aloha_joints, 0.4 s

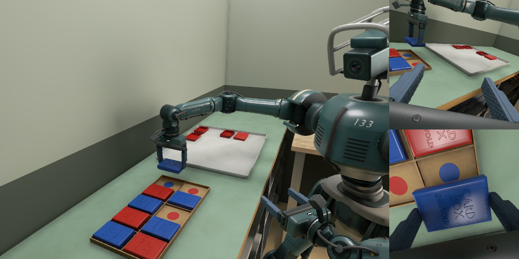R joints 93 47 -92 66 -88 91 -23, 566 -364 88, 0 -1 -100, 67 -74 0, 98. L joints 96 54 -126 115 33 40 39, 381 43 141, 0 -100 0, -100 0 1, 85. Torso joints 368. Base. Camera 817 484 549, -36 -87 -34, -92 38 0
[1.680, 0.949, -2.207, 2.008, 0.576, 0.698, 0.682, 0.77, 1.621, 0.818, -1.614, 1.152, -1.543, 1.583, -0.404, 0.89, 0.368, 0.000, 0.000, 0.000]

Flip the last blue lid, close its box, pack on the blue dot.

[1.680, 0.948, -2.207, 2.009, 0.577, 0.697, 0.682, 0.77, 1.559, 0.707, -1.620, 1.023, -1.555, 1.521, -0.421, 0.79, 0.368, 0.000, 0.000, 0.000]
